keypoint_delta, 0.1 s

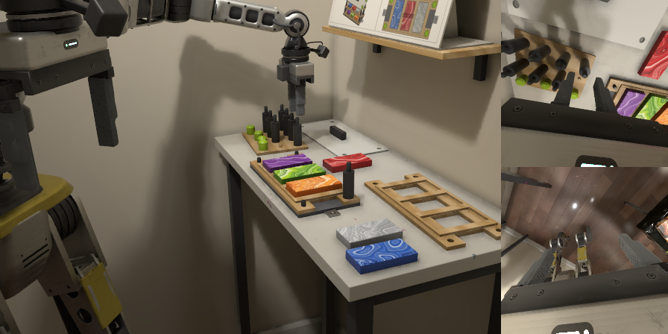R -186 170 488, 0 100 0, -37 0 -93, 110. L 98 360 1293, 0 100 0, 32 0 -95, 33. Base. Camera 465, -2 37 93, 100 5 0

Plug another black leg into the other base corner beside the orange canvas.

L501505500499500499500500500 B500500500
